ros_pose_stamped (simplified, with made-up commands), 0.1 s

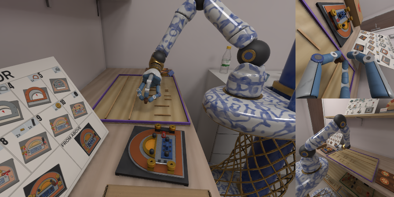R 488 100 88, 18 87 -46, 82 13 55, 18, tips 0 -19 146, 12 8 144, -15 10 146. Base. Camera 451 669 348, 5 -90 -42, -100 -6 1
pose: {position: {x: 0.4883, y: 0.0996, z: 0.0885}, orientation: {x: -0.446, y: -0.729, z: -0.488, w: 0.178}}
gripper: {position: 0.0178}
thumb: {thumb_x: 0.0000, thumb_y: -0.0188, thumb_z: 0.1456}
index: {index_x: 0.0122, index_y: 0.0075, index_z: 0.1445}
middle: {middle_x: -0.0146, middle_y: 0.0098, middle_z: 0.1457}
base: {forward: 0.0000, left: 0.0000, turn_left: 0.000}

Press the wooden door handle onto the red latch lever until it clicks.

pose: {position: {x: 0.4892, y: 0.0963, z: 0.0680}, orientation: {x: -0.454, y: -0.675, z: -0.538, w: 0.222}}
gripper: {position: 0.0151}
thumb: {thumb_x: 0.0000, thumb_y: -0.0180, thumb_z: 0.1455}
index: {index_x: 0.0127, index_y: 0.0070, index_z: 0.1444}
middle: {middle_x: -0.0130, middle_y: 0.0077, middle_z: 0.1447}
base: {forward: 0.0000, left: 0.0001, turn_left: 0.000}
